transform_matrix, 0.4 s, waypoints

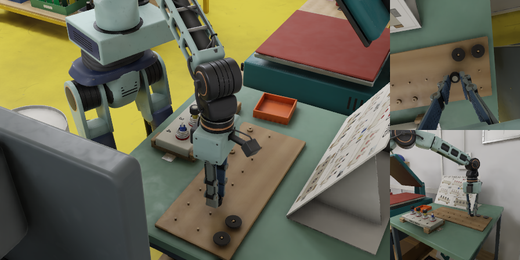R 678 -168 61, 1 0 -100, 42 -91 1, 25. Base. Camera 1208 -640 771, -62 49 -61, 63 78 -1
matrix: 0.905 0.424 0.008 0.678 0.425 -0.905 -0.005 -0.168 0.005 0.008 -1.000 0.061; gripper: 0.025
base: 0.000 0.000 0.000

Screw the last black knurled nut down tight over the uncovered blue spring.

matrix: 0.424 0.906 0.005 0.651 0.906 -0.424 0.003 -0.158 0.005 0.004 -1.000 0.126; gripper: 0.020
base: 0.001 0.000 0.000
